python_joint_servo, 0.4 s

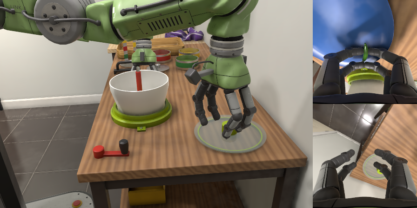R joints 30 13 56 33 134 129 -2, 527 -455 118, 0 1 -100, -28 96 1, 46, tips 18 -31 147, 18 31 147, -18 31 146, -18 -31 146. L joints -9 2 37 57 156 124 -55, 491 46 8, -13 -31 -94, 92 -40 0, 7, tips 19 13 130, 18 -10 130, -18 -6 129, -18 6 129. Torso joints 743. Base. Camera 264 -887 410, 25 86 -44, 95 -30 -5
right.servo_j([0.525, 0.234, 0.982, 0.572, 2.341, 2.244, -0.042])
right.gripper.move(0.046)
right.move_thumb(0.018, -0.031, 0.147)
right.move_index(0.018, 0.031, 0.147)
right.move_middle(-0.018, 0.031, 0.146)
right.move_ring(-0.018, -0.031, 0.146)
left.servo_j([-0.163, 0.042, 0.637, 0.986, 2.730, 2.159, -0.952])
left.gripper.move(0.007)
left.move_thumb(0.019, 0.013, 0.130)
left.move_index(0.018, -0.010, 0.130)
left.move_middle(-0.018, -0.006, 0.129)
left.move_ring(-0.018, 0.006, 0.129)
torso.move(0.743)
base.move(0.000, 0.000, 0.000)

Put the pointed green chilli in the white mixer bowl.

right.servo_j([0.526, 0.232, 0.983, 0.572, 2.341, 2.245, -0.043])
right.move_middle(-0.018, 0.030, 0.146)
right.move_ring(-0.018, -0.030, 0.146)
left.servo_j([-0.184, -0.005, 0.783, 1.012, 2.602, 2.372, -1.049])
left.gripper.move(0.000)
left.move_thumb(0.019, 0.009, 0.127)
left.move_index(0.018, -0.002, 0.126)
left.move_middle(-0.018, 0.001, 0.126)
left.move_ring(-0.018, 0.000, 0.126)
